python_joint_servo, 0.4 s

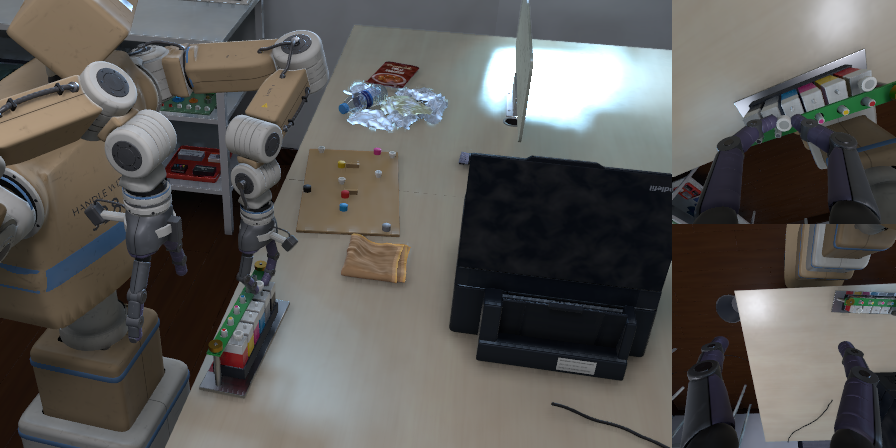R joints 153 36 -113 125 -75 49 86, 280 -249 385, 0 0 -100, 0 100 0, 126, tips 0 -74 146, 0 74 147. L joints 102 12 -109 121 -70 1 -92, 288 129 136, 0 1 -100, -33 -94 -1, 14, tips 0 16 146, 0 -15 147. Torso joints 500. Base. Camera 725 -1061 1094, -20 81 -55, 97 25 2
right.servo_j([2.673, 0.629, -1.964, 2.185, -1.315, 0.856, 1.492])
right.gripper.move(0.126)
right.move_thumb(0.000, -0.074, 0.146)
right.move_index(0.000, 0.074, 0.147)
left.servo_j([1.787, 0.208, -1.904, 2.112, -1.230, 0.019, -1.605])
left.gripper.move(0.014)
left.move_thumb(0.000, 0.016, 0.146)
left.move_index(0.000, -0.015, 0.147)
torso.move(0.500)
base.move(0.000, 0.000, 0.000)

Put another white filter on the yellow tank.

right.servo_j([2.671, 0.630, -1.963, 2.186, -1.313, 0.855, 1.494])
left.servo_j([1.785, -0.053, -1.889, 1.902, -1.205, 0.072, -1.761])
left.gripper.move(0.000)
left.move_thumb(0.000, 0.011, 0.144)
left.move_index(0.000, -0.008, 0.145)
